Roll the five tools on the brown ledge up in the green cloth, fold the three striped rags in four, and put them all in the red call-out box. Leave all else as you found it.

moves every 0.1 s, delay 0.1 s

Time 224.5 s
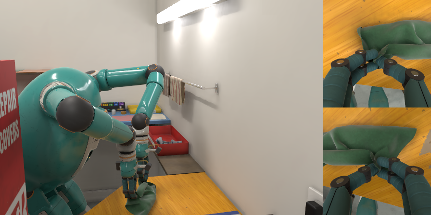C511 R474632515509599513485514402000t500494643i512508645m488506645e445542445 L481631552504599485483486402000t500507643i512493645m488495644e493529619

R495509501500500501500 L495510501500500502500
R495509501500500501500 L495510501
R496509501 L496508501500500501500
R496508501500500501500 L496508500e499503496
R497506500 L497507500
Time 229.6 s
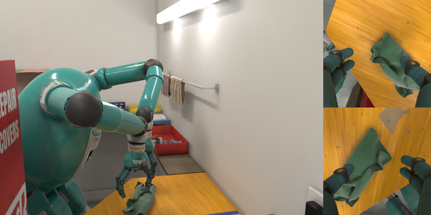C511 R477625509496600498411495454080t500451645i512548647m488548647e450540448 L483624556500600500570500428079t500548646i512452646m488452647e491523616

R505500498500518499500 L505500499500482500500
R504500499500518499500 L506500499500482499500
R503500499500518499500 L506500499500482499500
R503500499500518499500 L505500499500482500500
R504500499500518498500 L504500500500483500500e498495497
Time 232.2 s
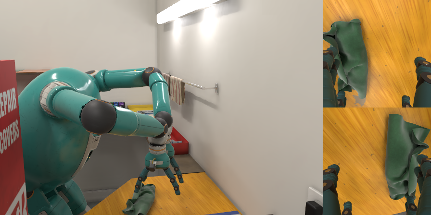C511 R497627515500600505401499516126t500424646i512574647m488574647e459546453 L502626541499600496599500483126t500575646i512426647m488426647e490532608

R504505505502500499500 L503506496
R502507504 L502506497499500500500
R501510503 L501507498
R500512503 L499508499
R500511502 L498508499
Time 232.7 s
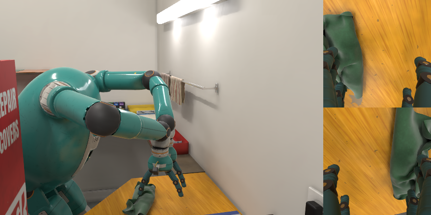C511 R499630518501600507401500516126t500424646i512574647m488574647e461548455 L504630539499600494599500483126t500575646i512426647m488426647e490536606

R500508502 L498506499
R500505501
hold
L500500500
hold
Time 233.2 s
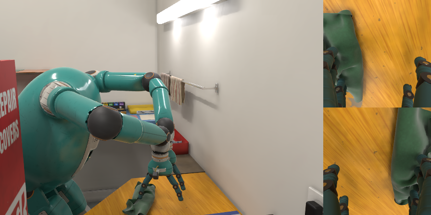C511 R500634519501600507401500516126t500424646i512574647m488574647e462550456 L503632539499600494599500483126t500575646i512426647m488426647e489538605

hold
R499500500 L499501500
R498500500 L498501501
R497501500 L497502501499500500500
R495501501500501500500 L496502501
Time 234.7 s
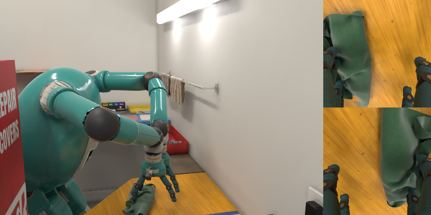C511 R493636520501600507401500517126t500424646i512574647m488574647e460551454 L497635540499600493599500483126t500575646i512426647m488426647e490537606

R495501500 L495501501
R495501500 L495502501
R494502501 L494502501
R494502501 L494502501
R495502501 L495502501
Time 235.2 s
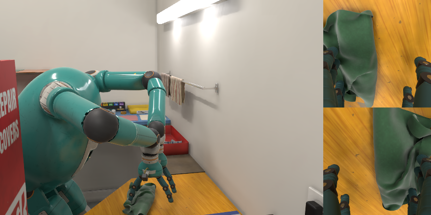C511 R490636520501600507401500517126t500424646i512574647m488574647e460552454 L494636540499600493599500483126t500575646i512426647m488426647e490536606

R495502501 L495503501
R495502501 L495503501
R495502501 L495502501
R495502501 L495502500
R495502501 L495503501
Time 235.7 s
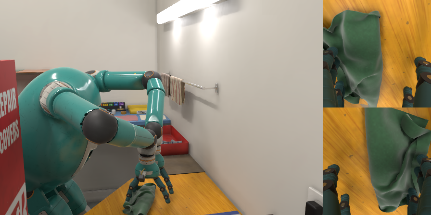C511 R488637521501600507401500517126t500424646i512574647m488574647e459552453 L492637541499600493599500483126t500575646i512426647m488426647e489536606

R495503501 L495503501
R495503501 L495502501
R494502501 L495502501
R494501501 L495502501
R495502501e500498499 L494502500
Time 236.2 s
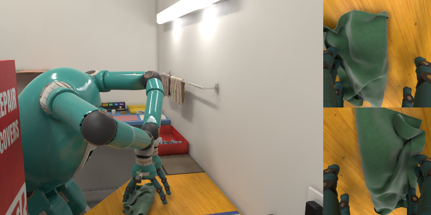C511 R484639521501600507401500517126t500424646i512574647m488574647e459553453 L489639542499600493599500483126t500575646i512426647m488426647e489536605

R495502501 L494502500
R495501501 L495501501
R495501501 L495501502
R495502501 L495501501
R494502501 L495502501
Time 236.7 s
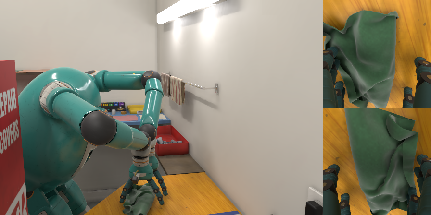C511 R482640522501600507401500517126t500424646i512574647m488574647e458553453 L486640542499600493599500483126t500575646i512426647m488426647e489536605

R494501501 L495502501
R495501500 L495501501
R496501500 L496501501
R497501501 L497501500
hold
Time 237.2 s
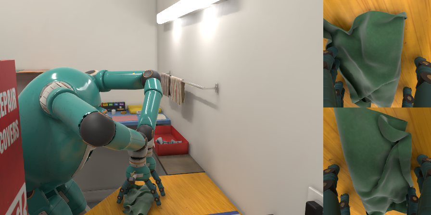C511 R479640522501600507401500517126t500424646i512574647m488574647e458554453 L483640542499600493599500483126t500575646i512426647m488426647e489535604

hold
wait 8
R499497500 L498497501
R498494500 L495494501
R498491499 L495490501501500500500
R498488498499499501500 L497488502
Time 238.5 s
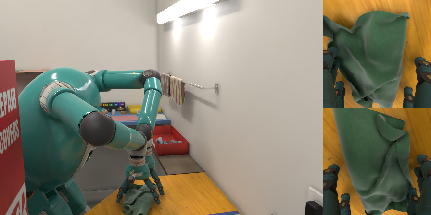C511 R479639522501600507401500517126t500424646i512574647m488574647e457554452 L482639542499600493599500483126t500575646i512426647m488426647e488534604

R499485495498499501500 L500485504502499500500
R500483491497500501500 L502483505504499500500
R500485487496500501500 L504485506504500499500
R501490485496500501500 L505489508504500499500
R502495484 L506495510
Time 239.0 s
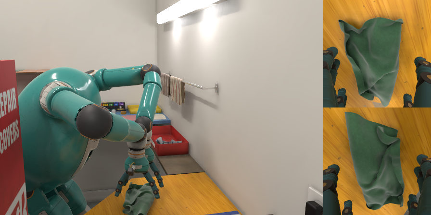C511 R478631518500600502401499516126t500424646i512574647m488574647e456548451 L482631545500600498599500484126t500575646i512426647m488426647e488528605

R503499484 L507499511
R503501484 L507501512
R503501485 L507501512
R502501487 L506501510
R502501490 L505501508e501497504
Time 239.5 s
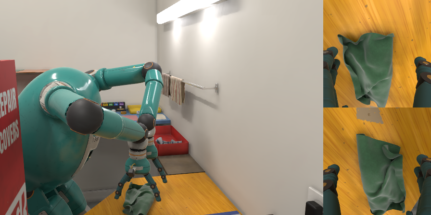C511 R479630510499600501401499516126t500424646i512574647m488574647e450544447 L486630551500600500599500484126t500575646i512426647m488426647e490526609

Re498495499 L503501504
hold
R500500500
hold
Rt500505500i500495500m500496500 Lt500496500i500504500m500504500
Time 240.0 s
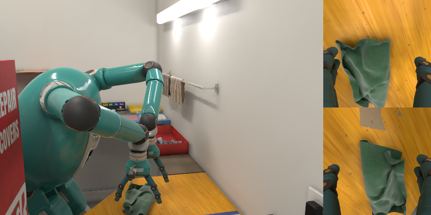C511 R480631507499600500401499517126t500424646i512574647m488574647e449542447 L487631553500600500599500484126t500575646i512426647m488426647e490525611

Rt500512500i500488500m500488500 Lt500488500i500512500m500512500
Ri500489500 Lt500489499
R501500500t500509499i500490499m500490499 Lt500491499i500510499m500510499
Rt500507499i500490499m500490499 Lt500493499i500510499m500510499
Rt500506500i500489500m500489500 Lt500494500i500511500m500511500
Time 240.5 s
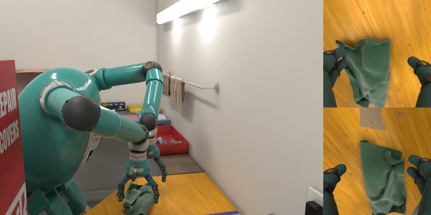C511 R480631507499600500401499517104t500438646i512559647m488559647e449542447 L487631553500600500599500484104t500562646i512440647m488440647e490525611

Rt500506500i500488500m500488500 Lt500494500i500512500m500511500
Rt500507500i500488500m500488500 Lt500493500i500505500m500505500
Rt500508500i500488500m500488500 Lt500493500i500505500m500504500
Rt500508500i500488500m500488500 Lt500492500i500504500m500505500
Rt500509500i500495500m500495500 Lt500502500i500502500m500502500
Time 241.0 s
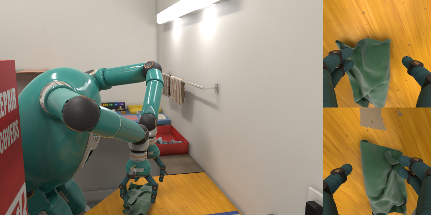C511 R480631507499600500401499517076t500449646i512542647m488541647e449542447 L487630553500600500599500484082t500551646i512453647m488452647e490525611

Rt500509500i500495500m500495500 Lt500495500i500508500m500508500
Rt500509500 Lt500497500i500501500m500502500
Rt500501500i500498500m500498500 Lt500495500
Rt500504499i500494499m500495499 Lt500495500i500503500m500503500
Rt500503500i500499500m500499500 Lt500499500i500499500m500499500
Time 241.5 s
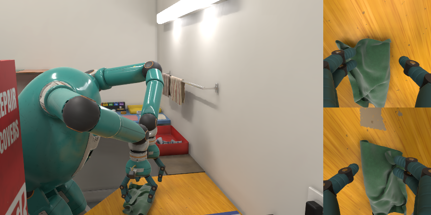C511 R480631507499600500401499517060t500459646i512535647m488535647e449542447 L487631553500600500599500484073t500546646i512456647m488457647e490525611

Rt500506500i500497500m500496500
Rt500513498i500493499m500492499
Rt500502500i500502500m500502500
Lm500499500
R501501500t500495501 L500501500
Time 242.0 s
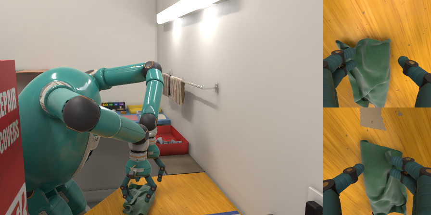C511 R480631507499600500401499517047t500468645i512531646m488531646e449542447 L487631553500600500599500484072t500546646i512456647m488456647e490525611

R502501499
R502501499
R502501499500500499500 L500501499
hold
R501501500
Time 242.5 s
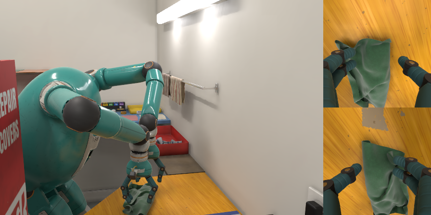C511 R481631507500600500401500516054t500464645i512535646m488535646e449542447 L487631553500600500599500484073t500546646i512456647m488456647e490526610

R502501500 L500500500
R502501499 L500501500
L499501500500501500500
R501501500 L499501500
R502501500 L500501499
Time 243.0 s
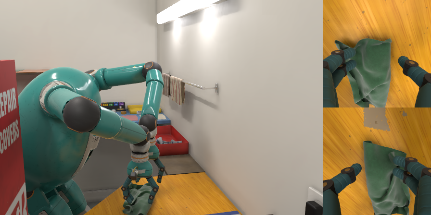C511 R482631507500600500401500516054t500464645i512535646m488535646e449543447 L487631553500600500599500483073t500546646i512456647m488456647e490526610

R502501499
R502500499 L500501500
R502501500
R502501500
R502501499 L500501499
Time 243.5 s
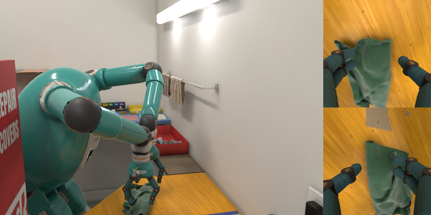C511 R483632506500600501401500516054t500464645i512535646m488535646e449543447 L487632552500600500599500483073t500546646i512456647m488456647e490526610

hold
R502501499
L500501500
R502501500
R502501500499500500500
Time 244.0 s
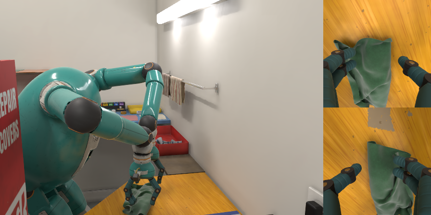C511 R484632506500600501401500516054t500464645i512535646m488535646e450543447 L487632552500600500599500483073t500546646i512456647m488456647e490527610

hold
R501500499 L499501500
R501500499
R501500500
hold
hold
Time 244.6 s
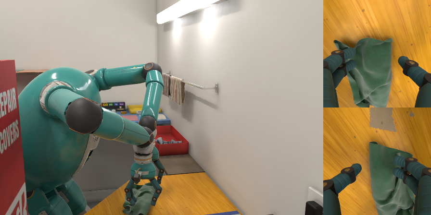C511 R484633506500600500401500516054t500464645i512535646m488535646e450544447 L487633552500600500599500483073t500546646i512456647m488456647e490527609

hold
R500501500
R500502500 L500501500
R500503500 L501503500
R500505500 L501504500
R499506500 L500504500
R499506500 L499504500
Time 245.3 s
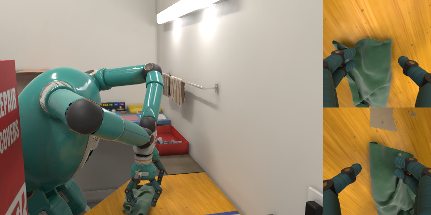C511 R485634506500600500401500516054t500464645i512535646m488535646e451545448 L487634552500600500599500483073t500546646i512456647m488456647e490528609

R500505500 L500505500
R500505500 L500505500
R499506501 L500505500
R498506501 L500506499
R499505500 L500506500
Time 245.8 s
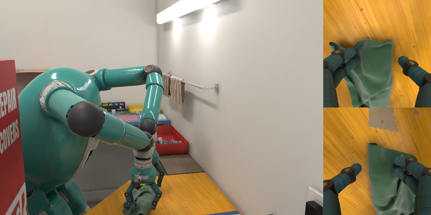C511 R484637506500600500401500516054t500464645i512535646m488535646e451546448 L487636552500600500599500483073t500546646i512456647m488456647e490530609

R499505500501500499500 L500506500
R498505500 L500505500
R498505500 L500505500
R498504501 L500505500501500500500
R498504501 L500504500
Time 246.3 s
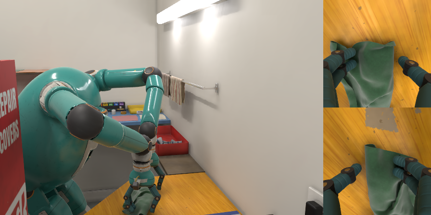C511 R483640506501600501401501516054t500464645i512535646m488535646e451548448 L487639552500600500599500483073t500546646i512456647m488456647e490532608

L500503500
hold
R500501500
hold
hold
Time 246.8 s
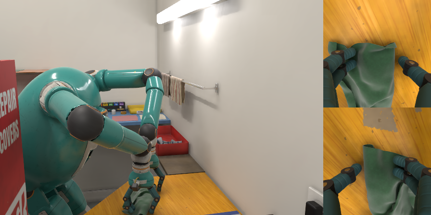C511 R483641506501600500401501516054t500464645i512535646m488535646e451549448 L487641552500600501599500483073t500546646i512456647m488456647e490533607

hold
Rt500505500i500495500m500495500 Lt500495500i500505500m500505500
R500500500
Rt500505500m500495500 Li500505500m500505500
Rt500505500i500495500m500495500 Lt500495500i500505500m500505500
Rt500505500m500495500 Lt500495500i500505500m500505500
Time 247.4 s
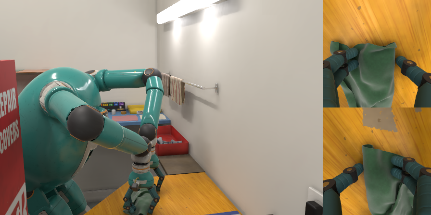C511 R483641506501600500401501516046t500468645i512531646m488531646e451549448 L487641552500600501599500483065t500542646i512460647m488460647e490533607

Rt500505500i500496500m500495500 Lt500495500i500505500m500505500
Rt500505500i500496500m500495500 Lt500495500i500505500m500505500
Rt500505500i500496500m500495500 Lt500495500i500505500m500505500
Rt500505500i500496500m500495500 Lt500495500i500505500m500505500
Rt500505500i500496500m500495500 Lt500494500i500505500m500505500
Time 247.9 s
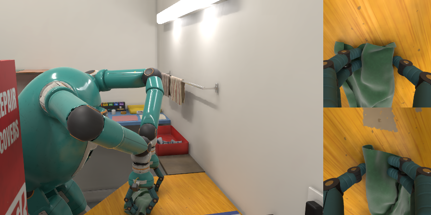C511 R483641506501600500401501516031t500476645i512525646m488524646e451549448 L487641552500600501599500483050t500534646i512467647m488467647e490533607

Rt500505500i500496500m500495500 Lt500494500i500505500m500506500
Rt500505500i500496500m500495500 Lt500494500i500506500m500506500
Rt500505500i500496500m500495500 Lt500494500i500505500m500506500
Rt500505500i500496500m500495500 Lt500494500i500506500m500506500
Rt500505500i500496500m500495500 Lt500494500i500506500m500506500
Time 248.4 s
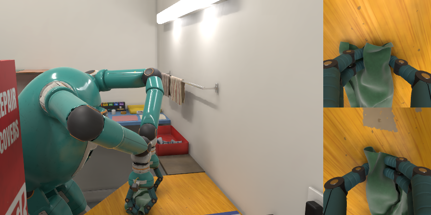C511 R483641506501600500401501516019t500483645i512520646m488518647e451549448 L487641552500600501599500483036t500527646i512474647m488474647e490533607

Rt500505500i500496500m500495500 Lt500494500i500506500m500506500
Rt500505500i500496501m500494500 Lt500499500i500506500m500506500
Rt500505500i500496501m500494500 Lt500501499i500506499m500507499
Rt500506499i500495500m500493499 Li500506499m500507499
Rt500506499i500494499m500492499 Li500505500m500507499
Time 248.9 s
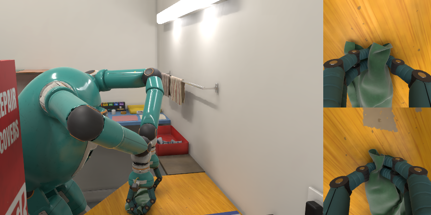C511 R483641506501600501401501516006t500489646i512514647m488512648e451549448 L487641552500600501599500483023t500522646i512483647m488482647e490533607

Rt500507500i500494500m500492499 Li500504501
Rt500501500i500494500m500497499 Li500504500m500505500
Ri500494499 Li500506500m500505500
Rt500501498i500492499 Li500506500m500505500
Ri500493499 Li500505500m500506500
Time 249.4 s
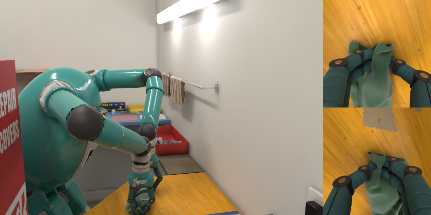C511 R483641506501600501401501516002t500490647i512508648m488510648e451549448 L487640552500600501599500483017t500523646i512490647m488489647e490533607

Rt500504498i500495499m500496498 Li500506500m500506500
Rt500512495i500494496m500491496 Li500506499m500501499
Rt500520490i500488493m500485493 Li500504499m500501499
Rt500526485i500482489m500480490 Lt500491498i500506497m500507497
Lt500484495i500510495m500513495
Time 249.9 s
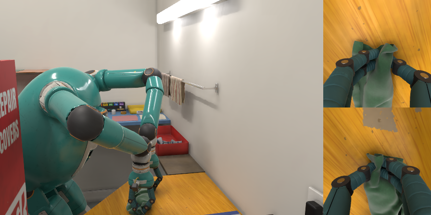C511 R483641506501600500401501516000t500492646i512505647m488508647e451549448 L487640552500600501599500483012t500524646i512497647m488492647e490533607

Ri500482491 Lt500480492i500512493m500516493
Rt500524486 L501501500t500481492i500512494m500517492
Lt500486495i500509496m500515494
L501501499t500491497i500506497m500508497
Lt500495498i500503498m500505498
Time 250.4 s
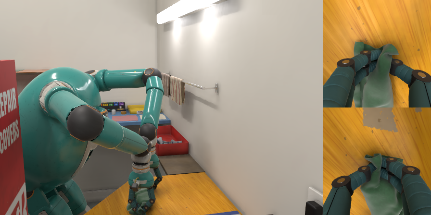C511 R483641506501600500401501516000t500492646i512505647m488507647e451549448 L487640552500600501599500483002t500518644i512500645m488497645e490533607

Lt500498499i500501499m500503499
L501502500i500501500
hold
L501501500
hold
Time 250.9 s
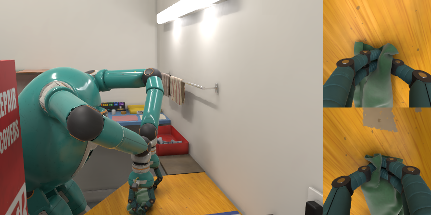C511 R483641506501600500401501516000t500492646i512505647m488507647e451549448 L487640552500600501599500483004t500519644i512499645m488497646e490533607

Li500502499
L502501500
hold
hold
hold
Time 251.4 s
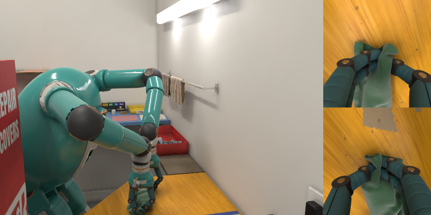C511 R483641506501600500401501516000t500492646i512505647m488507647e451549448 L488640552500600501599500483004t500519644i512500645m488497646e490533608

hold
L501501499
hold
L501501500
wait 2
L501502500
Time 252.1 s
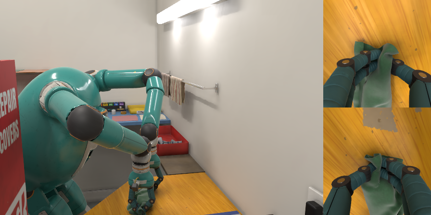C511 R483641506501600500401501516000t500492646i512505647m488507647e451549448 L488640552500600501599500483004t500519644i512500645m488497646e490533608

hold
hold
hold
hold
hold
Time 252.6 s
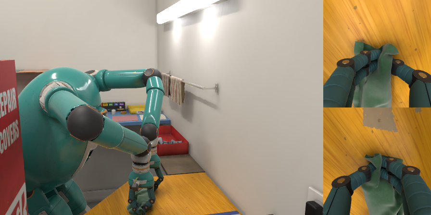C511 R483641506501600500401501516000t500492646i512505647m488507647e451549448 L488640552500600501599500483004t500519644i512500645m488497646e490533608

hold
hold
hold
hold
hold
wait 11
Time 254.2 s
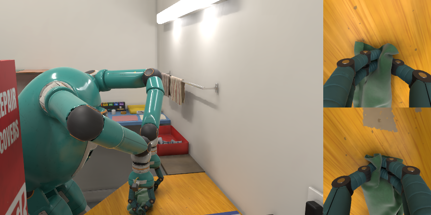C511 R483641506501600500401501516000t500492646i512505647m488507647e451549448 L488640552500600501599500483004t500519644i512500645m488497646e490533608

hold
hold
hold
hold
hold
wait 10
